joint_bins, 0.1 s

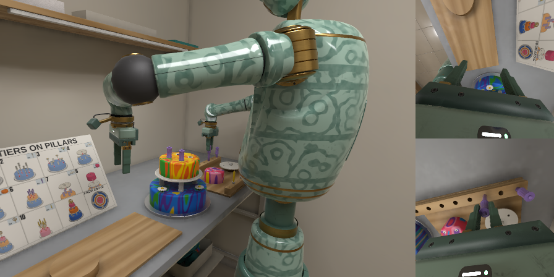R joints 25 64 -35 72 95 -88 39, 389 -551 926, 0 0 -100, -26 -96 0, 19. L joints 78 33 -91 89 107 -98 -44, 485 168 1031, 1 2 -100, 76 -65 0, 76. Torso joints 474. Base. Camera 53 824 1292, 24 -95 -21, -96 -26 6

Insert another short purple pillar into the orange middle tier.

131 135 129 139 136 119 138 0 128 128 128 128 128 128 128 175 128 128 128 128
